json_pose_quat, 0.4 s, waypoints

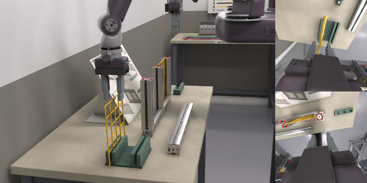R 334 -195 348, 0 0 -100, -1 -100 0, 36. L 446 394 209, 0 -1 -100, -100 1 0, 36. Base. Camera 99 1432 537, 24 -93 -28, -97 -24 -3
{"right": {"position": [0.334, -0.195, 0.348], "rotation": [0.001, 1.000, -0.004, 0.001], "gripper": 0.036}, "left": {"position": [0.446, 0.394, 0.209], "rotation": [0.004, 0.704, -0.710, 0.001], "gripper": 0.036}, "base": [0.000, 0.000, 0.000]}

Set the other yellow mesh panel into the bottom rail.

{"right": {"position": [0.335, -0.194, 0.348], "rotation": [0.002, 1.000, -0.004, 0.001]}, "left": {"position": [0.446, 0.394, 0.138], "rotation": [0.002, 0.705, -0.709, 0.001]}}
